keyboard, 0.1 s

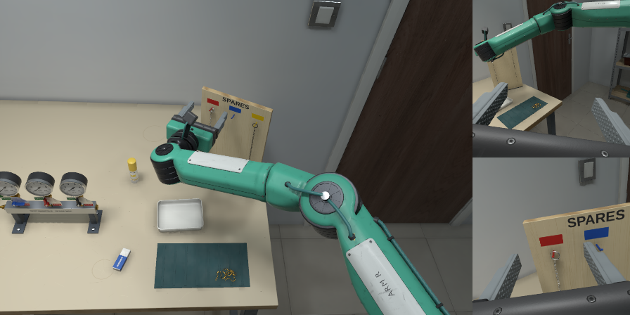R -12 720 773, 35 9 93, 93 -1 -36, 82. L -175 683 78, 69 7 72, 69 24 -69, 110. Camera 1034, 7 75 65, 100 -9 0

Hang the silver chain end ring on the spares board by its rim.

R> a4 r2 s13 z28
